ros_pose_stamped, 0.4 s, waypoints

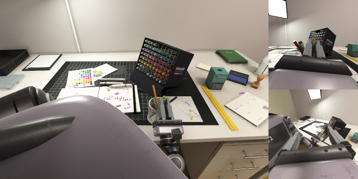R 421 -69 406, -17 98 -7, 98 17 8, 94. L 424 316 136, 49 76 43, 87 -46 -16, 15. Camera 108 70 504, 45 64 -62, 81 -58 0
right_pose: {position: {x: 0.4207, y: -0.0686, z: 0.4063}, orientation: {x: -0.449, y: -0.577, z: -0.461, w: 0.503}}
right_gripper: {position: 0.0940}
left_pose: {position: {x: 0.4237, y: 0.3165, z: 0.1365}, orientation: {x: -0.491, y: -0.214, z: -0.701, w: 0.471}}
left_gripper: {position: 0.0152}

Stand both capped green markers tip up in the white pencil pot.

right_pose: {position: {x: 0.4204, y: -0.0687, z: 0.4060}, orientation: {x: -0.449, y: -0.577, z: -0.461, w: 0.503}}
left_pose: {position: {x: 0.4225, y: 0.3149, z: 0.1366}, orientation: {x: -0.491, y: -0.214, z: -0.700, w: 0.472}}
left_gripper: {position: 0.0302}
